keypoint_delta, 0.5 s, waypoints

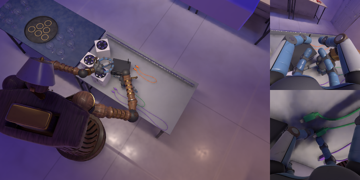R 5 2079 847, 0 100 0, -58 0 -81, 15, tips 0 -18 179, 143 0 161, 0 17 179, -146 0 158. L -133 1777 934, 83 25 50, 39 -90 -19, 34, tips 0 27 179, 27 0 179, 0 -27 179, -27 0 179. Base. Camera 2877, 5 93 35, 100 -5 0

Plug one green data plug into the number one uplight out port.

R500502500491501488509501513t500508499i503500497m500491498r501500501 L500500500i500500500m500500500r500500500 B500500500
